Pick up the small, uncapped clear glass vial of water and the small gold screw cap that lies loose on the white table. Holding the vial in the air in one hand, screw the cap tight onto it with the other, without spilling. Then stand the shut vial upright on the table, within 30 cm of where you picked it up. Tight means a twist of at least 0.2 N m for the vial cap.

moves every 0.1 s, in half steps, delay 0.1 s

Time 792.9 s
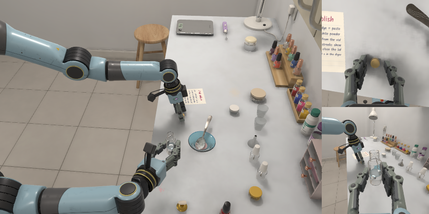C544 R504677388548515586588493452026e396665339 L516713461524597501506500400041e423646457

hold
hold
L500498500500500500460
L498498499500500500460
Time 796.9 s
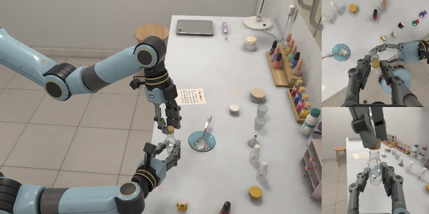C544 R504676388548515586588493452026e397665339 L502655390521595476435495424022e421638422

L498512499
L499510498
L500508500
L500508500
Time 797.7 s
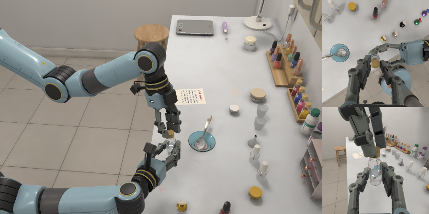C544 R504677388548516586588493452026e396665339 L502660389521595476435495424022e420641422

hold
hold
hold
R500500500
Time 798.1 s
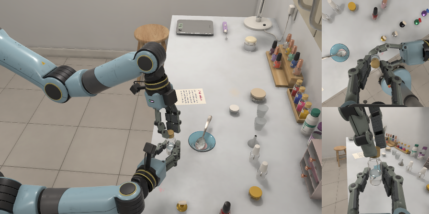C544 R503677388548516586588493452026e396665339 L502659389521595476435495424022e420640422

hold
L498500499500502500500
L498498499500516500500
L498498499501538498500
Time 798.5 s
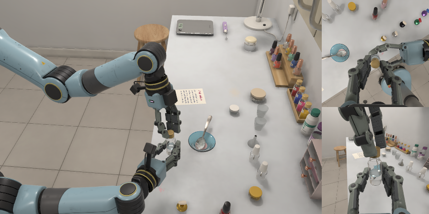C544 R504677388548516586588493452026e397665339 L502660389521595476435495424022e420640422

L499498502501558496500
L499500502500570494500
L498498499500572494500
L498498499502566492500
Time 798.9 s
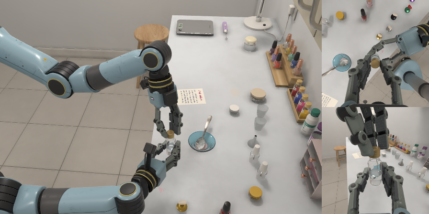C544 R504677388548516586588493452026e396665339 L502660389514594470412498452022e423637425

L498498499502554494500
L498500499501538496500
L498498499501522498500
L498498499
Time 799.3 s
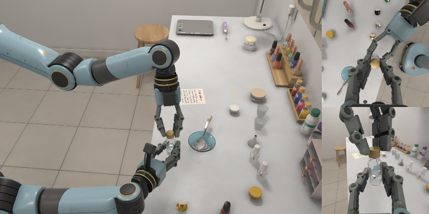C544 R504677388548516586588493452026e396665339 L502660389505594467401502489022e426632427

hold
hold
L498498499500500500514
hold
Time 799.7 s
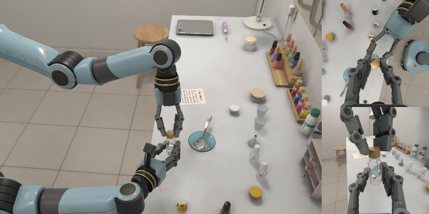C544 R504677388548516586588493452026e396665339 L502660389504594467400502493022e426631427

hold
hold
L499500502499490504500
L499500502501460513500
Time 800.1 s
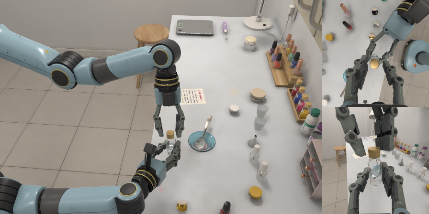C544 R504677388548516586588493452026e397665339 L502660389504594467400502493036e426631427

L500500500502428523500
L499498498502408530500
L498498499501398534500
L498500501501394534500
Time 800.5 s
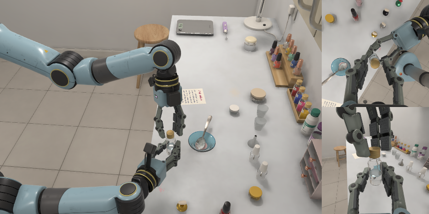C544 R504677388548516586588493452026e397665339 L502660389505595470413489452036e426630426

L499500502502392532500
L498500499502392530500
L499500498503392528500
L499500498503392528500
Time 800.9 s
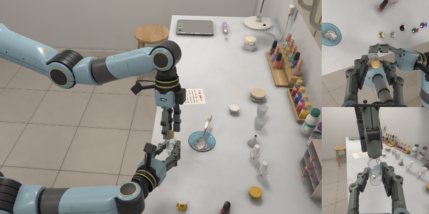C544 R504677388548516586588493452026e397665339 L502660389504596474463477410036e426629425

L500498500501392527500
L500498500501392525500
L498500499502392523500
L498500499502390521500
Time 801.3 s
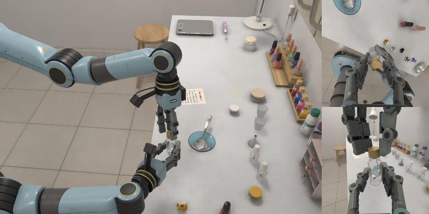C544 R504677388548516586588493452026e397665339 L502660389504598479549479415036e426626424

L498500501502390521500
L500498500502390521500
L500498500503390519500
L498498499503390518500
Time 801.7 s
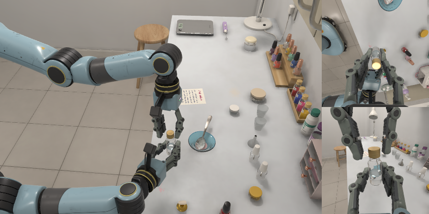C544 R504677388548516586588493452026e397665339 L502660389503599483596492473036e426625422

L498500499504392516500
L498500499503394513500
L500498500503400511500
L498500499503412511500
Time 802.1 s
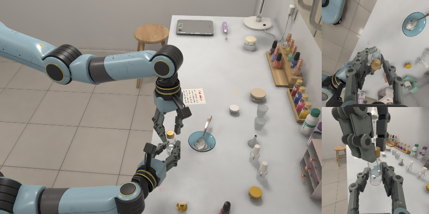C544 R504677388548516586588493452026e397665339 L502660389503599488592502539036e426622421

L500498500502432509500
L498500499501462504500
hold
hold
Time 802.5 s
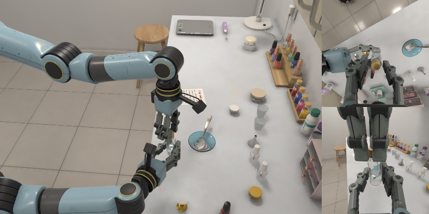C544 R504677388548516586588493452026e397665339 L502661389502600491556506583036e427620420

L500498500500500500500
hold
L499498502500500500463
L498500501
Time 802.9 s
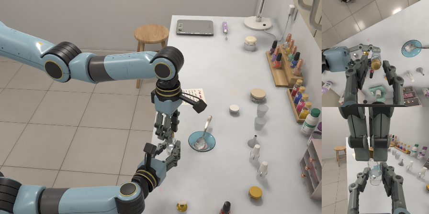C544 R504677388548516586588493452026e397665339 L502660389502600491555506583036e427619420

hold
hold
hold
hold
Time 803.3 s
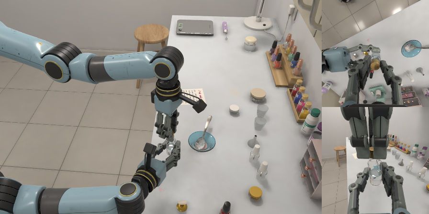C544 R504677388548516586588493452026e397665339 L502660389502600491555506583023e427620420

L498498499501512498500
L498498499502552494500
L498500499502590492500
L498500499503608490500
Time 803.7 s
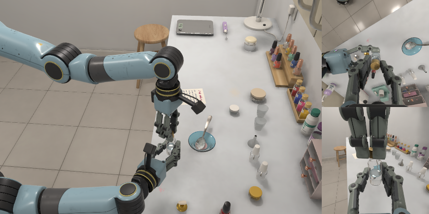C544 R504677388548515586588493452026e396665339 L502660389503600491566505575023e426620420

L498500499503610490500
L498500499501610490500
L498498499500602492500
L498498499502576494500
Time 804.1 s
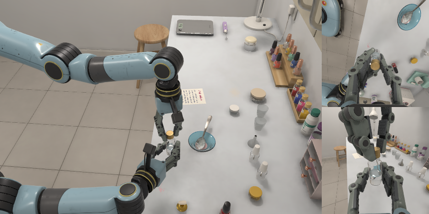C544 R503677388548515586588493452026e396665339 L502661389503600491600498508023e426620420

L496498499501552496500
L496498499501540496500
L496500499501536498500
L496498499501536498500
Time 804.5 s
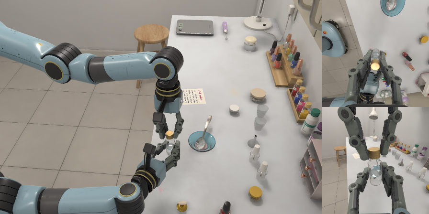C544 R503677388548515586588493453026e396665339 L502661389503600491595494469023e426620420

L498498499501536498500
L496498499501536498500
L498498501501536498500
L496500501501538498500
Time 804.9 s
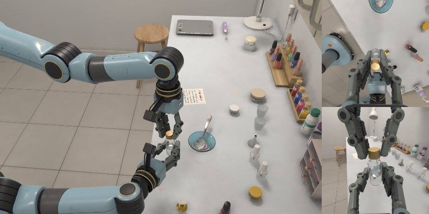C544 R503677388548515586588492453026e396665339 L502661389503600491582493443023e427620420

L498500501501538498500
L498498499501536496500
L498498499501536496500
L496498501501536498500
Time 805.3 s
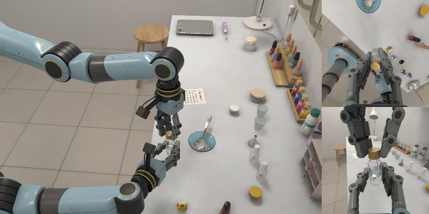C544 R503677388548516586588492453026e396665339 L502661389503600491564492424023e427619420

L496500501501536498500
L498500501499536498500
L498500501499536498500
L498498501501536496500
